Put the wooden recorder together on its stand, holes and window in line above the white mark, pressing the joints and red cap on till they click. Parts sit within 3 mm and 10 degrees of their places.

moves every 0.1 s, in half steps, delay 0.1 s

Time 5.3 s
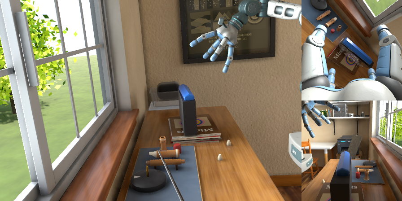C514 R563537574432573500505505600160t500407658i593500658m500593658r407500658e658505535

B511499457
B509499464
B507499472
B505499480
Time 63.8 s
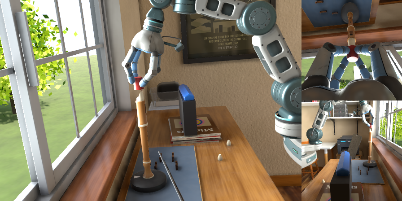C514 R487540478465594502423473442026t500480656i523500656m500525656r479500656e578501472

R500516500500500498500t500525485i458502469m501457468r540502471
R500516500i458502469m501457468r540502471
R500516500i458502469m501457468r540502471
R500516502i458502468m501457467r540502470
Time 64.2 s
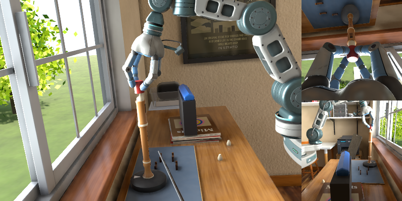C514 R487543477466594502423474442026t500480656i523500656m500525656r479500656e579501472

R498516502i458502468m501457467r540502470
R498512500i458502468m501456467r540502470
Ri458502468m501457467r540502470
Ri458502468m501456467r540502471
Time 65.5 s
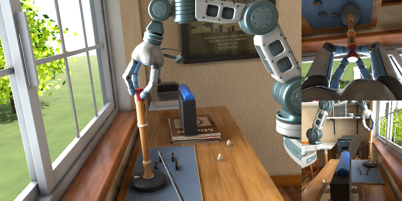C514 R487549478466594502423473442026t500480656i523500656m500524656r479500656e580500472

R498524500i458503468m502456467r540503471
R496530500i458503468m502457467r540503471
R496530500t500527483i460500471m500458470r541500470
R496528500
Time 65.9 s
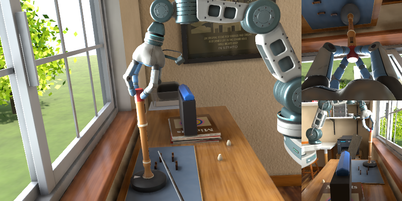C514 R487550478465594502423472442026t500480655i523500656m500525656r479500656e580500472

R498516498
R500504498
R500496500
R500492500
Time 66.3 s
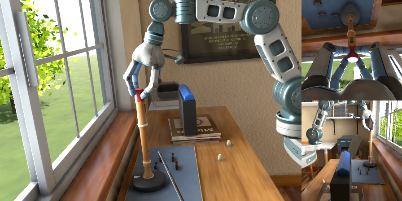C514 R487549478466594502423474442026t500480655i523500656m500525656r479500656e580500472

R500492502
hold
R500498500
hold
hold
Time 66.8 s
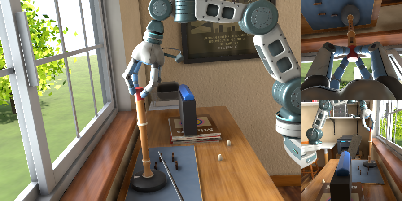C514 R487548478466594502423474442026t500480655i523500656m500525656r479500656e580500472

hold
R500504500
R500508500t500521488i468500480m500466479r532500479
Rt500507497i488500495m500488495r512500495
R500502502t500499500i501500500m500501500r499500500
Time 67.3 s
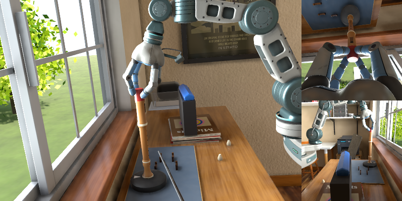C514 R487549478466594502423474442026t500480655i523500656m500525656r479500656e580500472

Rt500497500i503500500m500503500r497500500
Rt500496500i504500500m500504500r495500500
R500502500t500487501i512500500m500511500r487500500
Rt500487501
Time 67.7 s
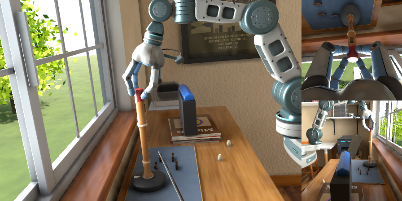C514 R487550478466594502423474442035t500475656i528500656m500529657r474500657e580500472

Rt500491501i506500500m500505500
Ri502500501r497500501
hold
R500502500500500498500
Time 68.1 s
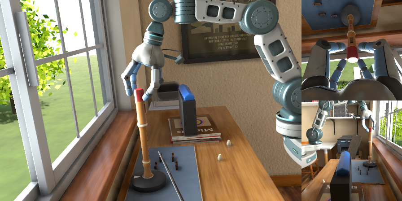C514 R487550478466594502423474442053t500464657i536500657m500537657r464500657e580500472

R498512500500500488500
R496522500498500476500
R492530498496500470500
R494530498496502468500
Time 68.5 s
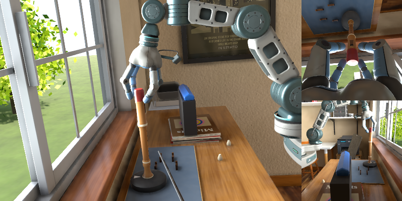C514 R487553477480598501420484443053t500464657i537500658m500536657r464500658e570505474

R496530500498502468500
R496528500500500470500e424546532
R496518500500500480500e452528526
Re482510510
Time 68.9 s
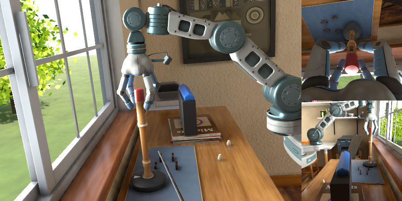C514 R486559478500600501417500444053t500464657i537500658m500536657r464500658e556513480

hold
hold
hold
R500500502
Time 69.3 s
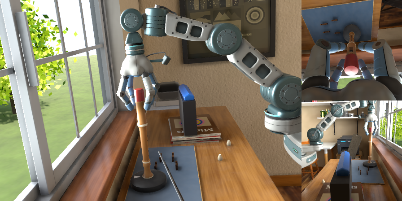C514 R486559477500600500417500444053t500464657i537500658m500536657r464500658e556514479

hold
R498500500
Rt500504501i495500500m500496501r506500500
R498500502
Rt500505500i495500500m500496500r506500500
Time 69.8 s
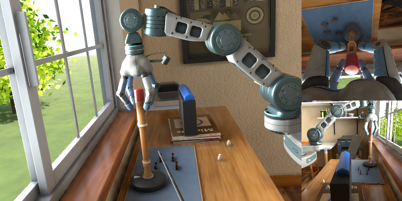C514 R486559477500600500417500444052t500465657i536500658m500536657r465500658e555514480

Rt500506500i495500500m500495500r506500500
Rt500506500i495500500m500494500r506500500
Rt500505500i495500500r506500500
Rt500506500i495500500m500495500r506500500
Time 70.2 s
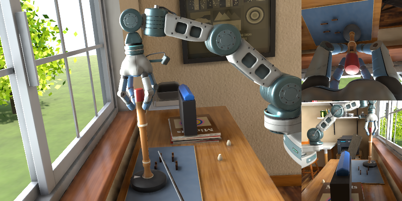C514 R486559477500600500417500444037t500473658i528500658m500529658r474500658e555514480

Rt500506500i495500500m500495500r506500500
Rt500506500i495500500m500495500r506500500
Rt500506500i495500500m500495500r506500500
Rt500502499i498500499m500498499r503500499
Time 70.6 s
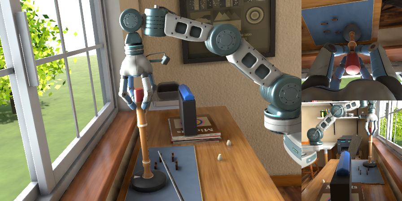C514 R486559477500600500417500444026t500479659i524500658m500524658r479500659e555514480

Rt500507496i489500495m500490495r511500494
Rt500512493i481500490m500481490r519500489
Rt500516491i476500487m500477487r524500486
R500500500500502500500t500515492m500478488r523500487
R500498500500522500500t500514493
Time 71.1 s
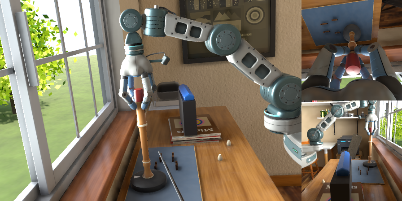C514 R486559477500600500417500444023t500481657i523500657m500523657r481500657e555514480

R500498500500544500500
R500500500500562500500
R500500500500570500500
R500498502500572500500
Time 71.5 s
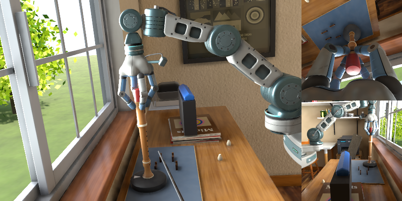C514 R486559477500600500403501475023t500481657i523500657m500523657r481500657e555515479

R500498500500574500500
R502500500500574500500
R500500500500574500500
R500498500500574502500
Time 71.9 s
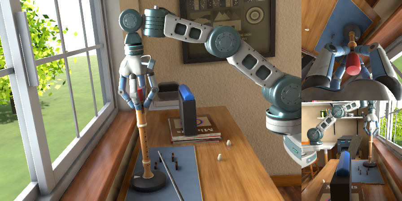C514 R486559477501600500404501527023t500481657i523500657m500523657r481500657e554515478

R500500500500574502500
R502498500500574500500e498510494
R500498502500574500500
R498500500500572500500
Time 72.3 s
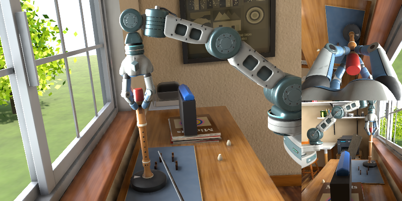C514 R486559477500600500437500577023t500481657i523500657m500523657r481500657e554517477

R500500500500572500500
R500500500500574500500
R500498500500574500500
R502498500500574500500
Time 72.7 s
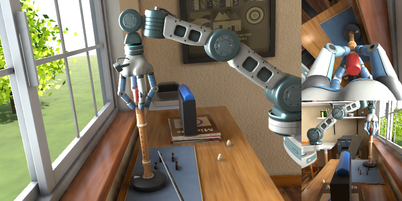C514 R486559477500600500485500599023t500481657i523500657m500523657r481500657e554518477

R500500500500574500500
R500500500500574500500e498510494
R500500502500574500500
R500500500500574500500
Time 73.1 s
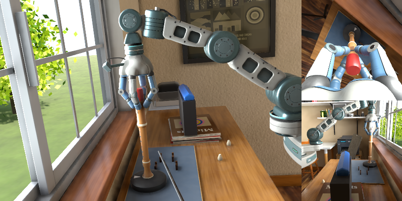C514 R486559477501600500532500595023t500481657i523500657m500523657r481500657e553519476

R500498500500572500500
R500498500500566500500
R502500500502554500500e498508496
R500500500502532500500
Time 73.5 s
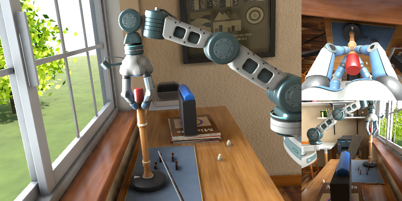C514 R486559477501600500576500565023t500481657i523500657m500523657r481500657e553520476

R500500500500512500500
hold
hold
hold
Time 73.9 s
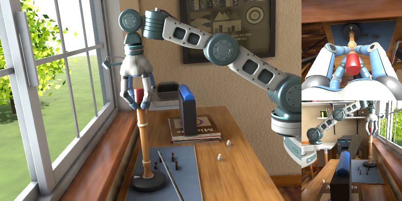C514 R486559477501600500580500561023t500481657i523500657m500523657r481500657e553521475

Rt500507497i488500494m500489495r512500494
Rt500501500i501500500m500501500r501500500
Rt500498500i502500500m500502500r498500500
Rt500496500i504500500m500504500r496500500
Rt500489500i510500500m500510500r488500500
Rt500481500i517500500m500517500r480500500
Rt500485500i512500500m500512500r484500500
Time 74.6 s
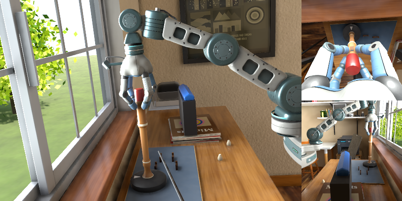C514 R486559477501600500579500561034t500475657i528500658m500528657r475500658e553521475

hold
Rt500498500r497500500
hold
Re504492502
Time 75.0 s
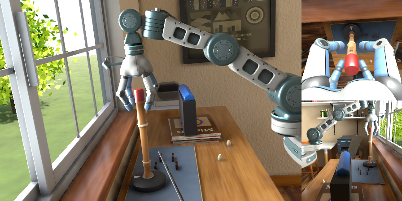C514 R486559477501600500579500561061t500460657i540500658m500540657r460500658e553521475

Re508482508
Re510476512
Re510476514
R500494500498500502500e514474512
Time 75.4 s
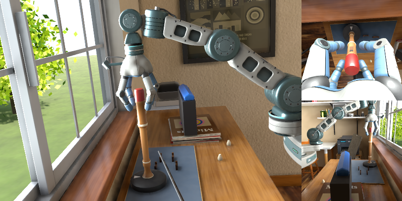C514 R486559477501600500579500561061t500460657i540500658m500540657r460500658e554517478

R508474502494500514500e538460494
R516452508490500524500e552464468
R528442510488500532500
R532446512488500534500
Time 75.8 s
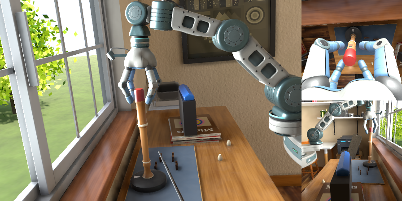C514 R488550478485599493578516560061t500460657i540500658m500540657r460500658e562511472

R538456516488502532500
R544460518488500532500
R548466518488500532500
R552472518488500532500
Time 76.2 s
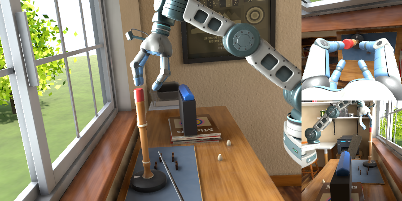C514 R496542481461591484571540557061t500460657i540500658m500540657r460500658e568516468

R556478522488500532500
R560484526486500532500
R564492526490500526500
R568496526496500514500
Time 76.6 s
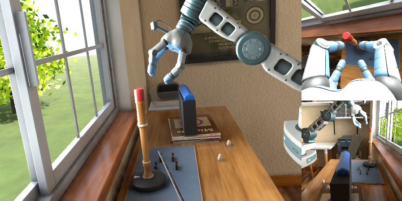C514 R508538486442578477560560553061t500460657i540500658m500540657r460500658e578524471

R548498518498500506500
R520500508500500500500
hold
hold
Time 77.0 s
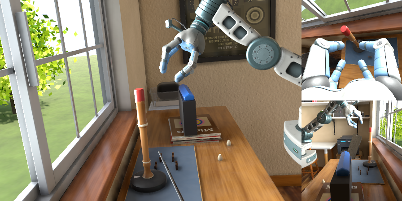C514 R514537488439576477558562552061t500460657i540500658m500540657r460500658e584526472

hold
R500498502
hold
hold
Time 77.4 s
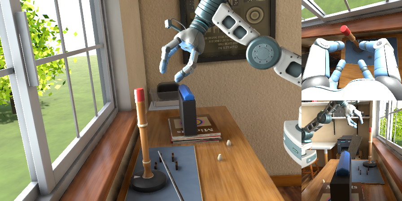C514 R514537488440577477559562552061t500460657i540500658m500540657r460500658e584526472

hold
hold
hold
hold
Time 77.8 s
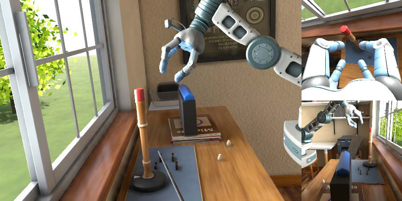C514 R514537488440577477559562552061t500460657i540500658m500540657r460500658e584526472

hold
hold
hold
hold
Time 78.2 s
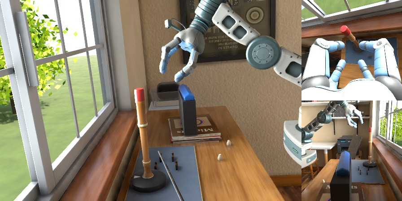C514 R514537488440577477559562552061t500460657i540500658m500540657r460500658e584526472

done
